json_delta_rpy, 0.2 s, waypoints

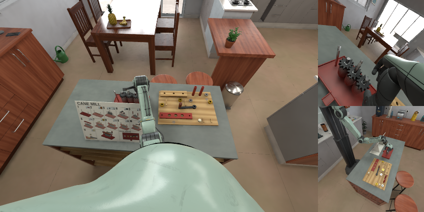R 693 295 148, -3 7 -100, 92 39 0, 35, tips 21 19 136, 21 94 137, 8 53 89, -14 49 79. Base. Head 11 56. Camera 100 14 910, 55 11 -83, 19 -98 0

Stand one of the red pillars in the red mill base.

{"arm": {"position": {"x": 13.9, "y": -34.1, "z": 18.0}, "rotation": {"roll": 0.0, "pitch": 0.0, "yaw": -1.2}, "grip": 0.31, "thumb": {"thumb_x": -0.1, "thumb_y": -0.8, "thumb_z": -0.2}, "index": {"index_x": 0.0, "index_y": -0.2, "index_z": -0.1}, "middle": {"middle_x": 0.0, "middle_y": 0.0, "middle_z": 0.4}, "ring": {"ring_x": 0.0, "ring_y": -0.1, "ring_z": 0.4}}, "base": {"forward": 0.2, "left": 0.0, "turn_left": 0.0}}
